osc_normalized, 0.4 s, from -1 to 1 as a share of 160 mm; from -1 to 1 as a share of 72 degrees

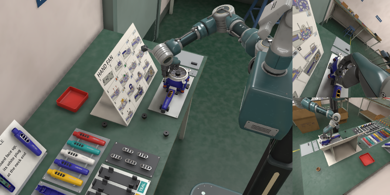R 470 -314 859, 0 -1 -100, -18 -98 1, 28, tips 15 25 125, 24 68 125, 6 68 126, -10 43 56, -22 42 51. Base. Camera 183 906 1963, 21 -66 -72, -94 -35 5

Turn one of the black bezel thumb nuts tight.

[-0.001, 0.004, 0.008, 0.001, 0.001, 0.048, 0.40, 0.000, 0.000, 0.000, 0.000, 0.000, 0.000, 0.000, 0.000, 0.000, 0.001, -0.018, 0.050, 0.005, -0.014, 0.049, 0.000, 0.000, 0.000]
